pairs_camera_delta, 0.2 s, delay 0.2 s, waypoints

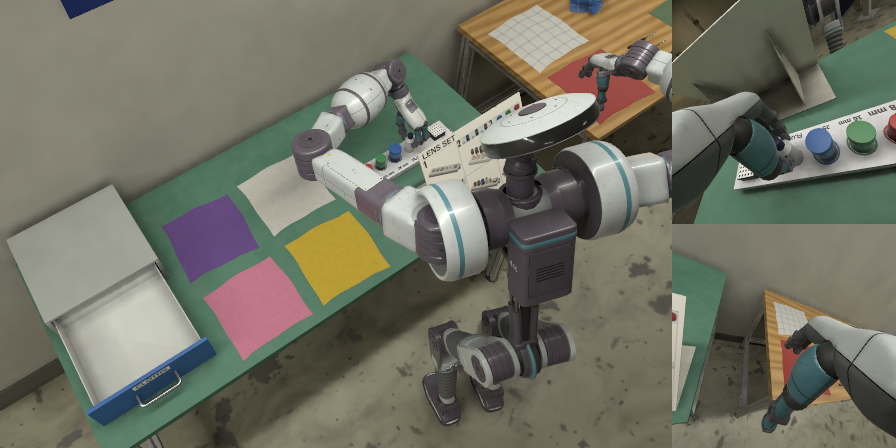R 812 -426 1954, 5 53 84, -14 -83 54, 119, tips 21 -14 152, 30 130 154, 6 130 155. L 255 -295 2136, 4 53 85, -76 -54 37, 24, tips 22 -36 153, 30 -82 155, 6 -78 154. Base. Camera 1742, -5 -53 -85

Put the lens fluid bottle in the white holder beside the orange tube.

R: position x=+0 y=+0 z=+0 rotation rx=-0.3 ry=-0.2 rz=-0.1 thumb thumb_x=+0 thumb_y=+0 thumb_z=+0 index index_x=+0 index_y=+0 index_z=+0 | L: position x=+0 y=+3 z=+5 rotation rx=+0.4 ry=+0.0 rz=-0.2 grip=-14 thumb thumb_x=+1 thumb_y=-13 thumb_z=-3 index index_x=-1 index_y=+8 index_z=-3 middle middle_x=+0 middle_y=+3 middle_z=-1 | base forward=-1 left=+0 turn_left=+0.0
